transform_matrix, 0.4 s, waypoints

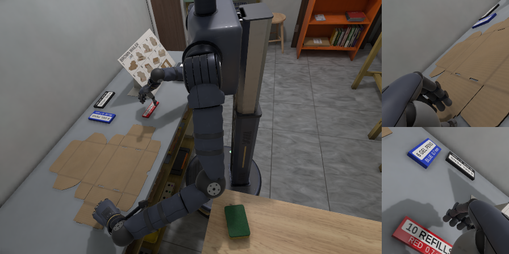R 413 -185 817, 0 0 -100, 93 -36 0, 70, tips 15 4 125, 21 89 125, 4 89 125, -12 90 122, -28 91 108. L 474 429 787, 33 -27 -90, -71 56 -43, 20, tips 15 -29 124, 21 -65 126, 4 -64 125, -12 -66 122, -28 -68 109. Base. Camera 55 734 1583, 10 -67 -73, -99 -2 -12
right matrix: 0.361 0.933 0.001 0.413 0.933 -0.361 -0.003 -0.185 -0.003 0.002 -1.000 0.817; gripper: 0.070; thumb: 0.015 0.004 0.125; index: 0.021 0.089 0.125; middle: 0.004 0.089 0.125; ring: -0.012 0.090 0.122; little: -0.028 0.091 0.108
left matrix: -0.623 -0.709 0.331 0.474 -0.782 0.561 -0.273 0.429 0.008 -0.429 -0.903 0.787; gripper: 0.020; thumb: 0.015 -0.029 0.124; index: 0.021 -0.065 0.126; middle: 0.004 -0.064 0.125; ring: -0.012 -0.066 0.122; little: -0.028 -0.068 0.109
base: 0.000 0.000 0.000

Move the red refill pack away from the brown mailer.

right matrix: 0.360 0.933 0.002 0.413 0.933 -0.360 -0.004 -0.185 -0.003 0.003 -1.000 0.817; index: 0.021 0.089 0.126; ring: -0.012 0.089 0.122; little: -0.028 0.092 0.108
left matrix: -0.631 -0.701 0.333 0.474 -0.776 0.572 -0.267 0.430 -0.003 -0.427 -0.904 0.771; gripper: 0.022; thumb: 0.015 -0.028 0.125; middle: 0.004 -0.065 0.125
